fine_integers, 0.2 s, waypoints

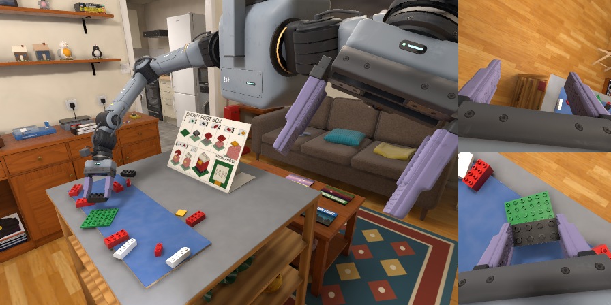R 524 -253 83, 31 57 -76, 87 -49 -2, 62. L 325 531 452, 59 -3 -80, 38 -87 32, 94. Base. Camera 508 658 551, -46 -80 -38, -86 51 -2
52396,-25263,8330,-22932,-13301,-8330,6241,32506,53149,45166,27254,7113,8852,9400,0,0,0

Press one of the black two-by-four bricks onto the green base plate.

52534,-22946,6135,-22398,-14119,-8135,4876,32492,53138,45161,27246,7105,8855,9400,3,0,0
